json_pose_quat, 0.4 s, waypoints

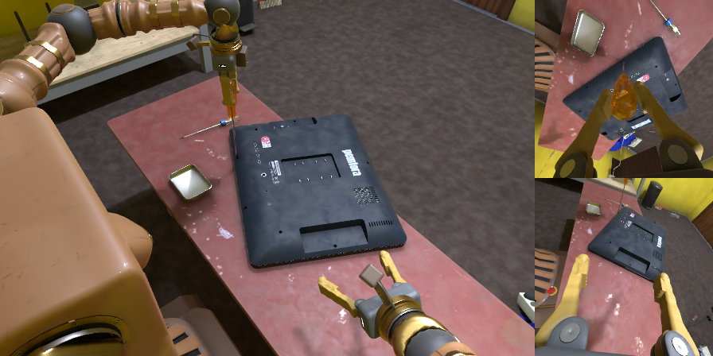R 434 -180 220, 27 84 -47, 96 -25 9, 100. L 522 336 248, 1 1 -100, 70 71 1, 31. Camera 111 -383 846, 39 55 -74, 81 -59 -1
{"right": {"position": [0.434, -0.180, 0.220], "rotation": [0.282, -0.663, -0.543, -0.431], "gripper": 0.100}, "left": {"position": [0.522, 0.336, 0.248], "rotation": [0.004, 0.381, 0.924, 0.005], "gripper": 0.031}}

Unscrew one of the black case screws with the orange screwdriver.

{"right": {"rotation": [0.283, -0.663, -0.543, -0.431]}, "left": {"position": [0.522, 0.336, 0.258], "rotation": [0.002, 0.381, 0.925, 0.003], "gripper": 0.022}}
